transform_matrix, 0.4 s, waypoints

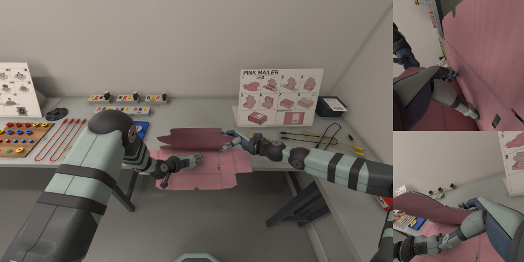R 535 -96 950, -6 95 -29, 99 1 -16, 81, tips 13 -10 103, 18 89 104, 3 90 105, -12 84 103. L 541 26 812, 75 -5 -66, 3 100 -5, 81, tips 13 11 103, 18 -88 104, 3 -90 105, -11 -90 102. Base. Head 0 47. Camera 131 -2 1446, 68 0 -73, 0 -100 0
right matrix: 0.150 0.987 -0.059 0.535 0.297 0.012 0.955 -0.096 0.943 -0.160 -0.292 0.950; gripper: 0.081; thumb: 0.013 -0.010 0.103; index: 0.018 0.089 0.104; middle: 0.003 0.090 0.105; ring: -0.012 0.084 0.103
left matrix: -0.662 0.027 0.749 0.541 -0.019 0.998 -0.053 0.026 -0.749 -0.049 -0.661 0.812; gripper: 0.081; thumb: 0.013 0.011 0.103; index: 0.018 -0.088 0.104; middle: 0.003 -0.090 0.105; ring: -0.011 -0.090 0.102
base: 0.000 0.000 0.000
head: -0.001 0.822

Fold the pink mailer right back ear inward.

right matrix: 0.289 0.957 -0.005 0.610 0.345 -0.100 0.933 -0.123 0.893 -0.271 -0.360 0.928; ring: -0.011 0.089 0.103
left matrix: -0.770 0.020 0.638 0.541 -0.006 0.999 -0.038 0.028 -0.638 -0.033 -0.769 0.802; gripper: 0.072; thumb: 0.025 0.000 0.105; index: 0.023 -0.075 0.107
